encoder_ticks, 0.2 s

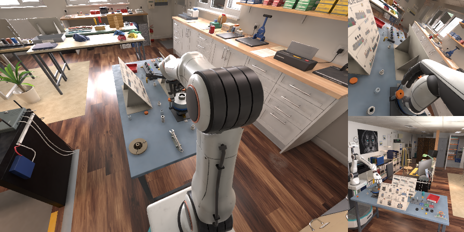R joints 9 9 104 -35 40 28, 670 -124 170, 0 0 -100, 86 -52 1, 31, tips 8 41 175, 34 93 178, 9 94 178, -14 57 93, -30 56 85. Torso joints 460. Base. Head -22 45. Camera 17 125 689, 66 -27 -71, -37 -93 0
2145,2152,3227,1655,2504,2369,31,8,41,175,34,93,178,9,94,178,-14,57,93,-30,56,85,460,0,0,2048,1797,2558

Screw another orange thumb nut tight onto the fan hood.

2130,2139,3242,1643,2509,2388,39,13,34,177,34,93,178,9,94,178,-14,57,94,-30,56,85,460,0,0,2048,1797,2558
